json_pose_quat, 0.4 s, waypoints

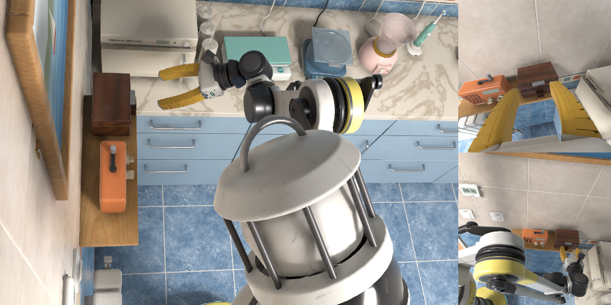R 638 291 158, 5 85 -53, 100 -5 2, 66. Camera -75 410 1376, 39 -21 -89, -8 -98 19
{"arm": {"position": [0.638, 0.291, 0.158], "rotation": [0.328, -0.630, -0.608, -0.356], "gripper": 0.066}}

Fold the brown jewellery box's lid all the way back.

{"arm": {"position": [0.656, 0.286, 0.128], "rotation": [0.322, -0.631, -0.628, -0.323]}}
